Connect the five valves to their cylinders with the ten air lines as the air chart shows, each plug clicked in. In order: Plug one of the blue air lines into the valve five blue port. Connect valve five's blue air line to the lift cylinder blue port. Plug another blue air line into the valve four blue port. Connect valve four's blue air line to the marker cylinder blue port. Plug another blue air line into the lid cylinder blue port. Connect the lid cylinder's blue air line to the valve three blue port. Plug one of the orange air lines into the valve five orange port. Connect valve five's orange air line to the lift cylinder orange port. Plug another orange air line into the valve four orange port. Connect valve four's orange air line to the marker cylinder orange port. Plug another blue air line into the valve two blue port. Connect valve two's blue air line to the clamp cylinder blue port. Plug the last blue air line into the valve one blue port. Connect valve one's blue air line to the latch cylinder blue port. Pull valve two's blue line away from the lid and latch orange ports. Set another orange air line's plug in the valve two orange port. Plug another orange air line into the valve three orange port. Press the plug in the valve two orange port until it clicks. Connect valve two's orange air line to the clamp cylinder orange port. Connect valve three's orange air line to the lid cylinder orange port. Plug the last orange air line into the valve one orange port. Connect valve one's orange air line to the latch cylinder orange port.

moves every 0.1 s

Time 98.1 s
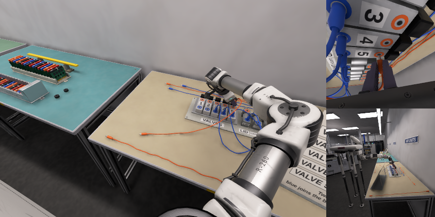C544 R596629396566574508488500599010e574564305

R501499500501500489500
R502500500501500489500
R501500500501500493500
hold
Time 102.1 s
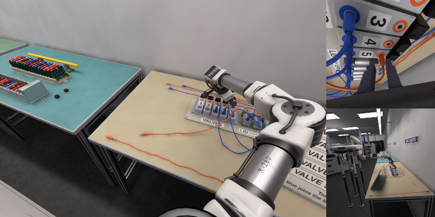C544 R593626394559581507488500599021e575562304

R482470481495501539500e518497478
R479470476495501542500e518502477
R477470471495501544500e517507479
R475470468494500544500
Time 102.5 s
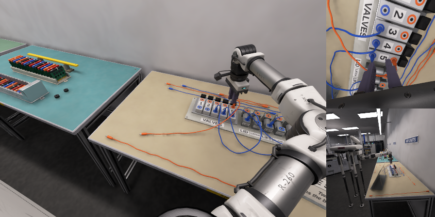C544 R584614384505600500489500599021e582562295

R472471465494500545500
R468471464494500545500
R464472463494501545500
R460473463494501544500e514525477
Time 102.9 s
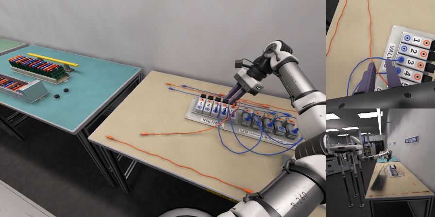C544 R571602370448585494489501599021e588569287

R453475463495501544500e516530471
R447477465495501542500e514540469
R441481471496501538500e510547472
R437490477496501533500
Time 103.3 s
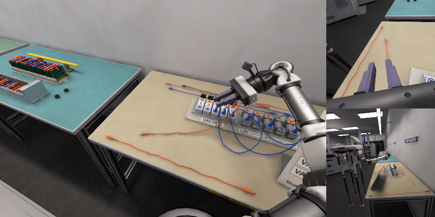C544 R549594357412546492491500600021e593583275

R434497486497501524500
R433506492498501515500
R433517499499501503500e493526503
R436526504500501494500
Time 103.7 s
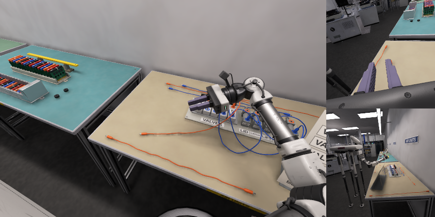C544 R523598355406532492492501600021e592599272

R440536508500501489500
R445543509500501488500
R451550509501501489500
R456554508501501490500
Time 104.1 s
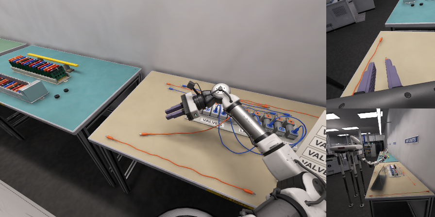C544 R502615358412546494493501600021e589601279

R461557505500501492500
R465556502500501493500
R473548501
R481535500
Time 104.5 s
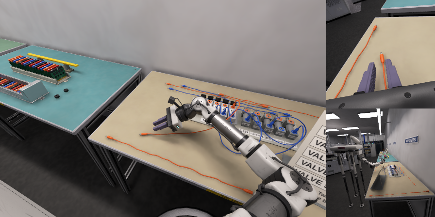C544 R490635359415553494494501600021e585606284

R491519500
R496507499
hold
hold
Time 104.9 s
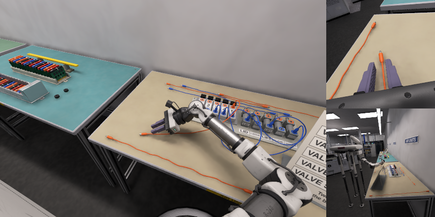C544 R488639359415553495494501600021e584609285

hold
R488503500e498496507
R475506499e494498512
R471514498500499499500e491504513
R478519499e491510509
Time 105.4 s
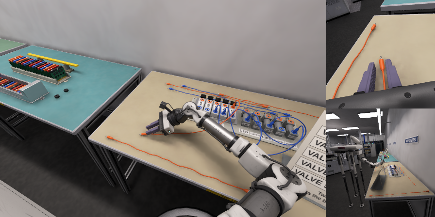C544 R480641359416553494494501600021e582609288

R488518499e494509504
R495510500e498505500
hold
hold
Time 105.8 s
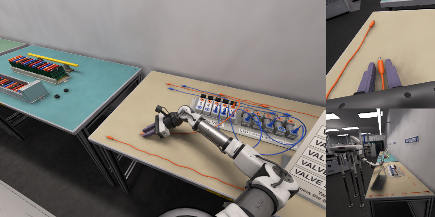C544 R477646359416554494494501600021e580611289

hold
R500501500500500500479
hold
hold
hold
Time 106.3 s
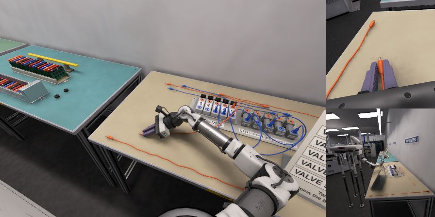C544 R477646359416553494494501600012e580611289

hold
hold
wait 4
R501495500
R503484500
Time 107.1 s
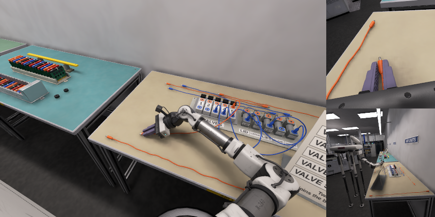C544 R477645359416554494494501600010e580611289

R511470502500501498500
R523460504500502493500
R536458507501502489500
R545460508501502487500
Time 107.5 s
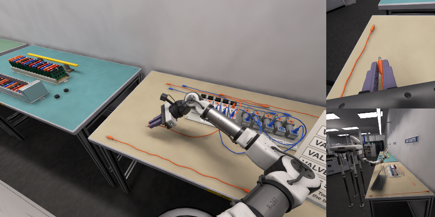C544 R488630361422562497496500600010e585599289

R550465509500502487500
R553469509500502487500
R555473509500501487500
R556476509500501487500
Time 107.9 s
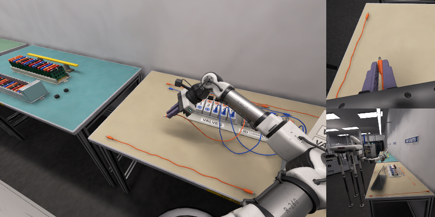C544 R510617364434575499499501600010e589583285

R557478509500502487500
R558480509500502487500
R559482509500502487500e501471494
R559485509500502487500e500472494
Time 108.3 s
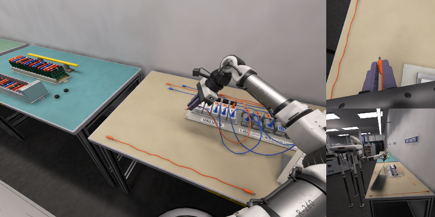C544 R533609368448586500502501600010e590571282

R560487508500502487500e498474498
R560488508499501487500
R561490508499501486500
R560492508500501486500
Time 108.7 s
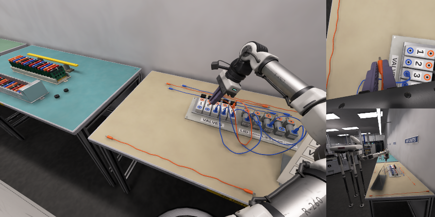C544 R554605371462593500504501600010e589562282

R561494508500502485500
R561496508499502485500
R562498508499502484500
R562500508499502484500
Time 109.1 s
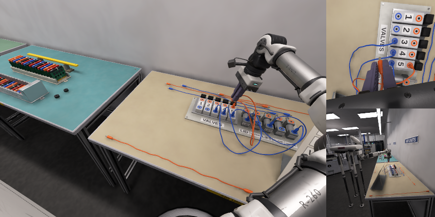C544 R579603373481598500506501600010e587557284

R562502507499502483500
R561506507499501483500
R561509508499501482500
R561512508499502481500
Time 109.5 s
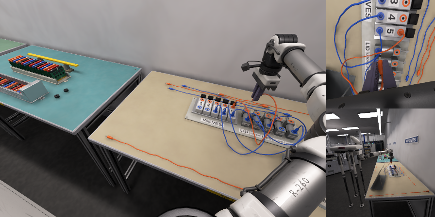C544 R607605376506600498509501600010e584555289

R560516507499502479500
R558521507499502477500
R553529506498502475500
R545537506497502474500
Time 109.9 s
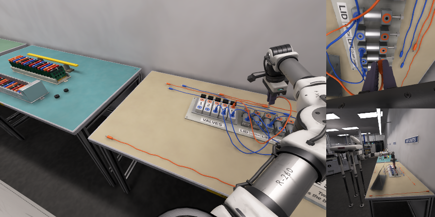C544 R629614378536593494513501599010e581558295

R532540504498501478500
R517536503499500485500
R506526501500500492500
hold
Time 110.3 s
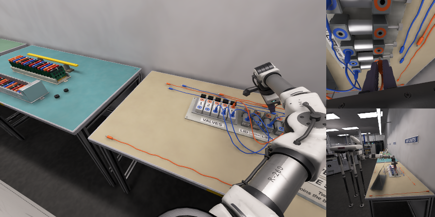C544 R636626379553584492514500599010e581564297

hold
hold
R500501501
hold
hold
